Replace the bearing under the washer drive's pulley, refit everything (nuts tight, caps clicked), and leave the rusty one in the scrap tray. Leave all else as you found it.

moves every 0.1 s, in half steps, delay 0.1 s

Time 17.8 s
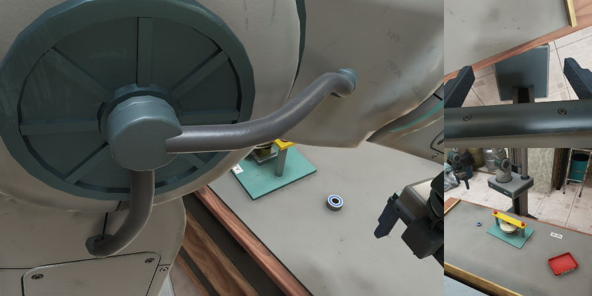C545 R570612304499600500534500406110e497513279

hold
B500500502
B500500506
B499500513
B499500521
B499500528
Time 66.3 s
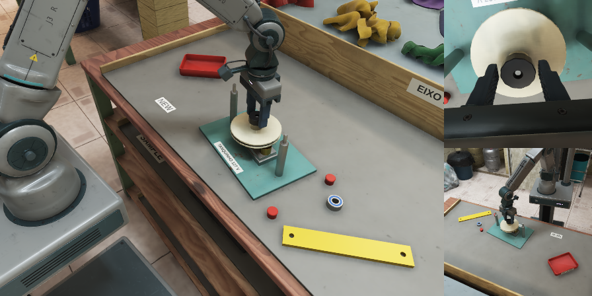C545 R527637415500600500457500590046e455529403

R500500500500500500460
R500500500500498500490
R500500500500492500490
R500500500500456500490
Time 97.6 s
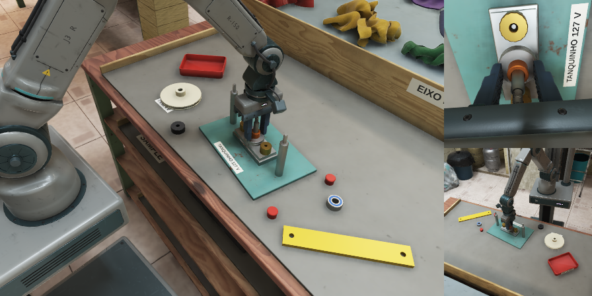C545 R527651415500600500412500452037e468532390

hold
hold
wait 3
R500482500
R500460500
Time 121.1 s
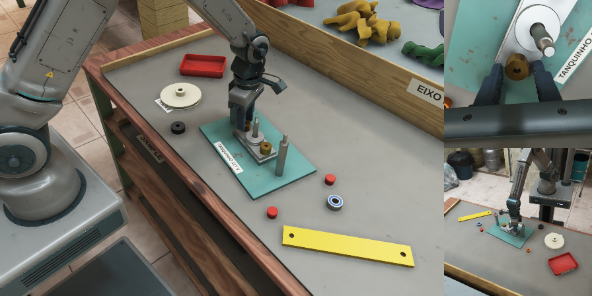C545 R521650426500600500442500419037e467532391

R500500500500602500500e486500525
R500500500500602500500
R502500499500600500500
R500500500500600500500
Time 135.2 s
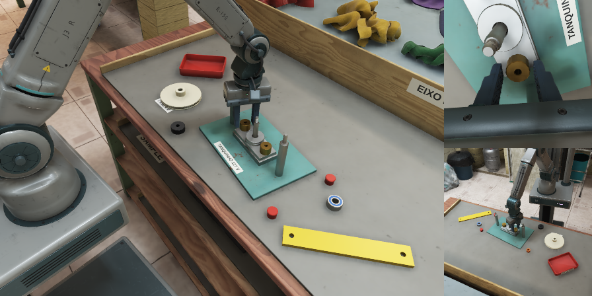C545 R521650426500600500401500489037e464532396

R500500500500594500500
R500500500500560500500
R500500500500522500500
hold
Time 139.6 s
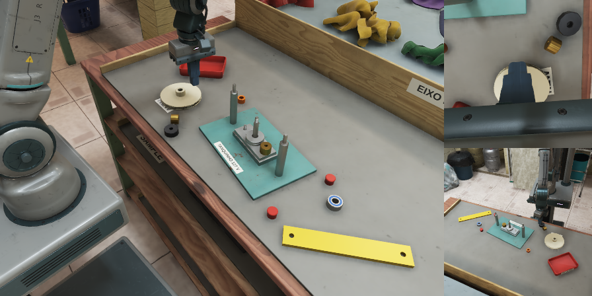C545 R486633449500600500414500450000e444520394

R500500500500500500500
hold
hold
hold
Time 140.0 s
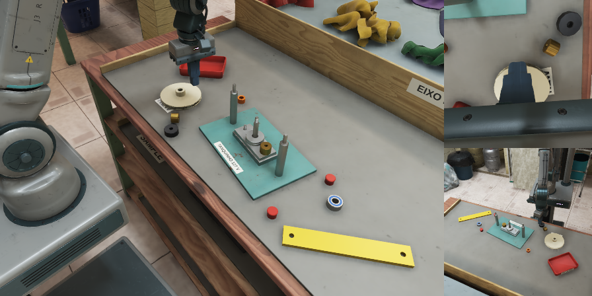C545 R486633449500600500413500450000e444520394

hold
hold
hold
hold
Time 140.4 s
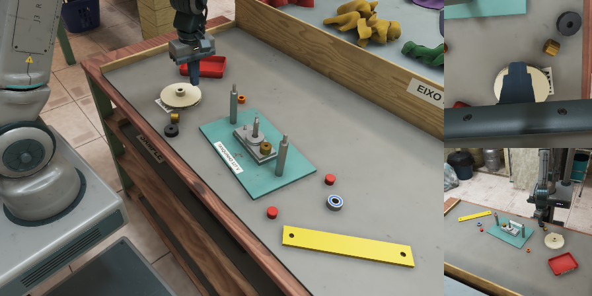C545 R486633449500600500414500450000e444520394

R493510498499486490536
R484522496498470478500
R477530494494458466500
R475532493491452461500
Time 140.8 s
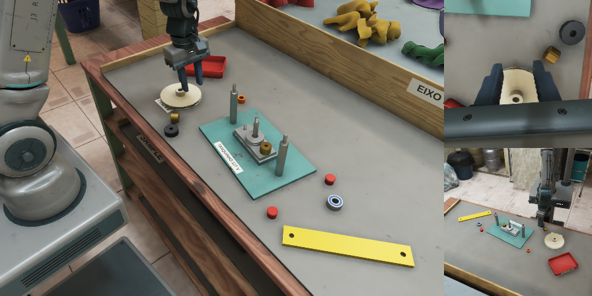C545 R484636448511599499422508438036e442519394

R472534491486450460500
R471536492484450461500
R471536492480450460500
R472534490474452462500e442518559
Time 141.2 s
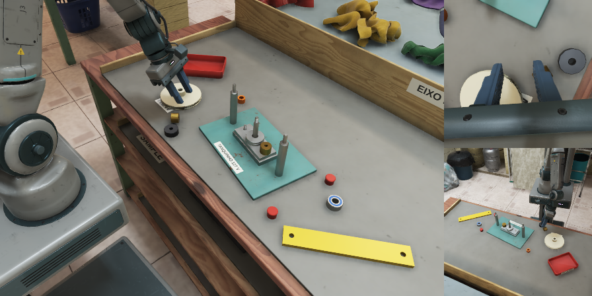C545 R479644446540592499455519413036e431519401

R472532491472454460500e446526564
R475532493470458461500
R478526496473466466500
R482518497480476475500
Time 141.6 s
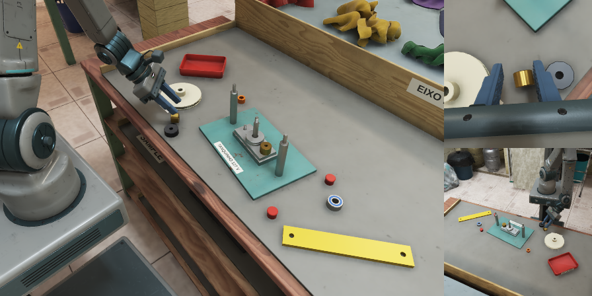C545 R472651445566575498492505400036e417526417

R491508498490486486500
hold
hold
hold
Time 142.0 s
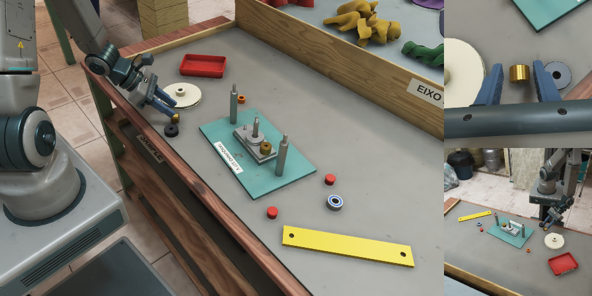C545 R471652444571570499499501400036e414528420

hold
R499514498498500501500
R502528499
R502530501
R500524500
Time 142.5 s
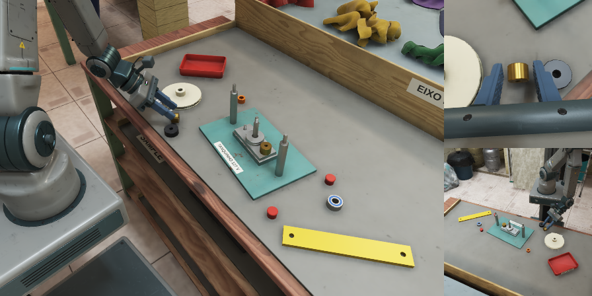C545 R471656444571571499498500400036e415531425

R499520498
R500518500
hold
hold
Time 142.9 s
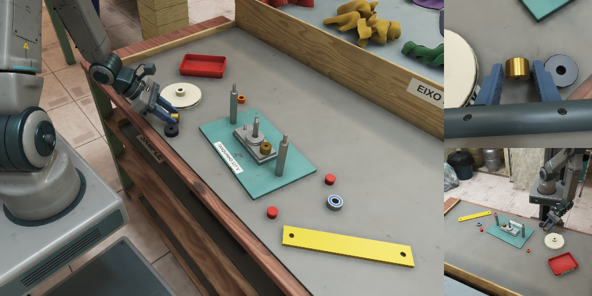C545 R471660444571571499498500400036e415534428

hold
R500500500500500500464
hold
hold
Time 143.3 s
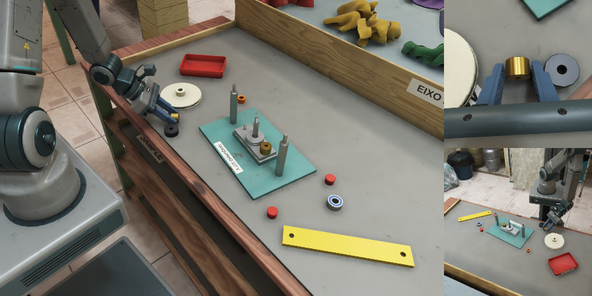C545 R471660444571571499498500400028e415534428

hold
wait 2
R500480500
R500462500501502502500
R504458499503510512500
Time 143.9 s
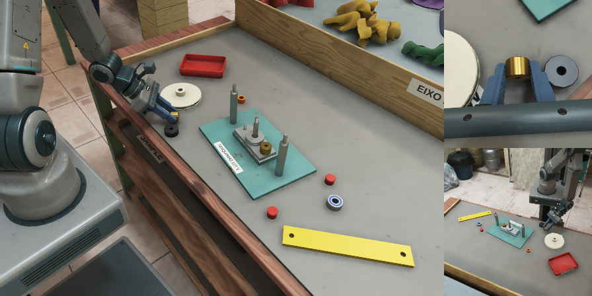C545 R471658445571571499498500400028e415533426

R506466500505518524500
R507480502506528536500
R507494504509536543500
R510500505512540549500
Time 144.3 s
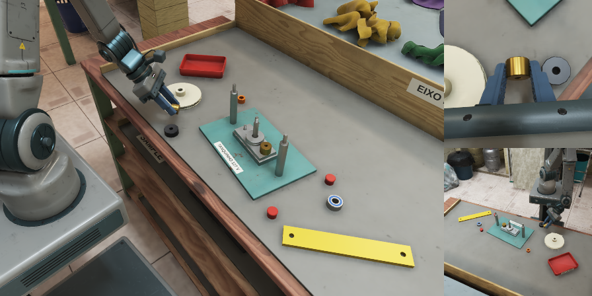C545 R472652444554583491482502402028e421525415

R509502503515540550500
R509500503520542548500
R507502504524542545500
R509502503528542544500
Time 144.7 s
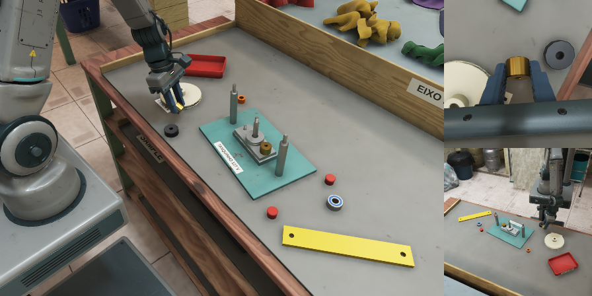C545 R474652446519598492452502412028e438523406

R509502502531542543500
R509502502535542540500
R507502504536542537500
R507502504539542534500e585524406
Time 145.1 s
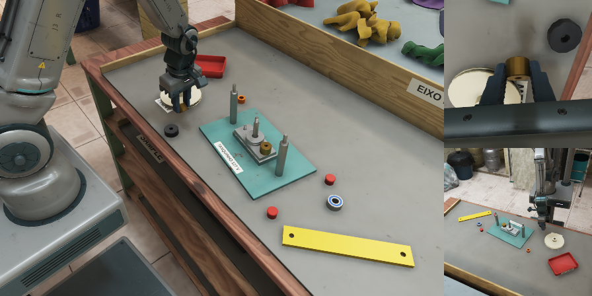C545 R476652447487598518425502434028e458525390

R509502502543542531500
R509502502543542527500
R507504502544540522500
R505510503541536519500
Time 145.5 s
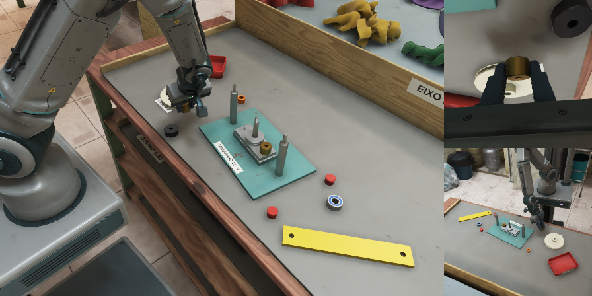C545 R478653448479585548409502458028e472531372

R506518500536532516500
R502528501524520510500
R498536501
R496532501502500501500
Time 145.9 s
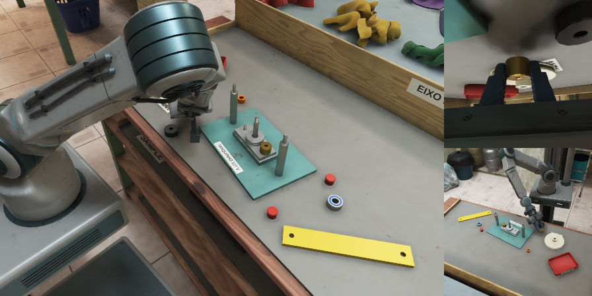C545 R479657448483571568403501476028e490552346

R498524501
hold
hold
R500506500498500501510
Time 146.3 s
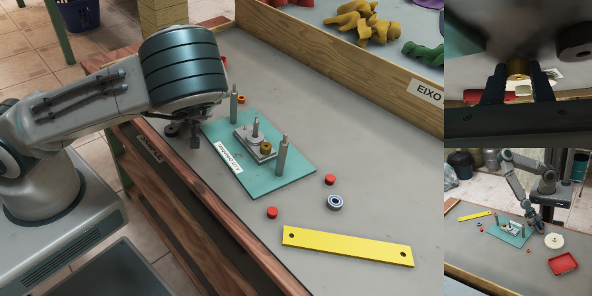C545 R479661448483570569403500475028e493558345

R500506500498500501508
hold
hold
R498496501
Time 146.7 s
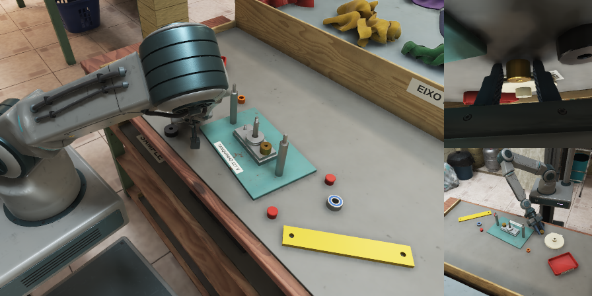C545 R479662448483571568403500475036e493558346

R498480501
R500458500498500499500
R503440497485502498500
R503432495470506498500e398360584
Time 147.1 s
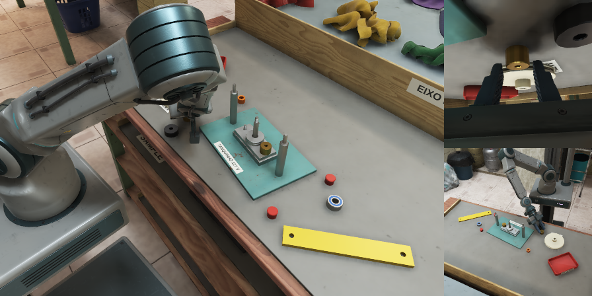C545 R479656448483572567403500476036e490553346

R503432495462508497500e369360607
R506434492457510496500e359382610
R514432490455512497500e365414594
R529432477453516495500e382442574
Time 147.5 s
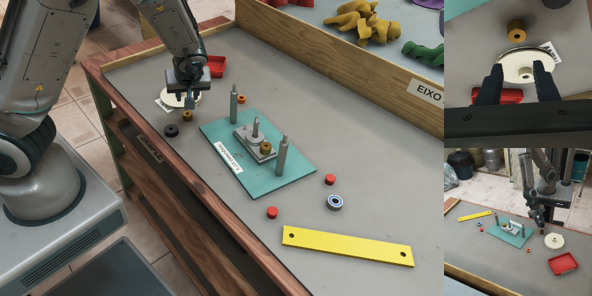C545 R481641446489589544402496482036e465525366

R545438462457520496503e415466550
R560454449468522497500e461484522
R574474439477524500500
R583486434484526503500
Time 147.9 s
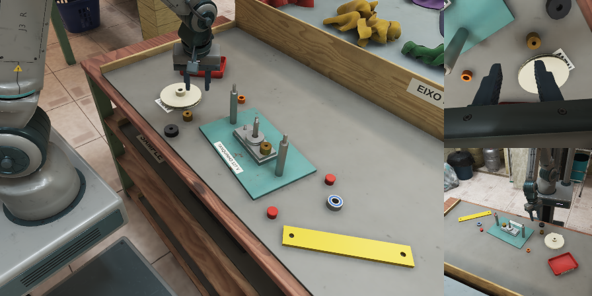C545 R493629436496598518400496501039e447516377

R584488431486526502500
R584490431487526500500
R584490431487526500500
R586488431487526500500
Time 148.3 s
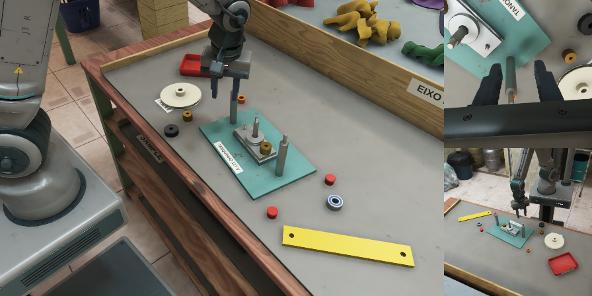C545 R511626421498600509402496521039e452518376

R583488434489524499500e535518492
R574492441491522498500e533518490
R564500448491520498500e532518497
R551520460493516498500
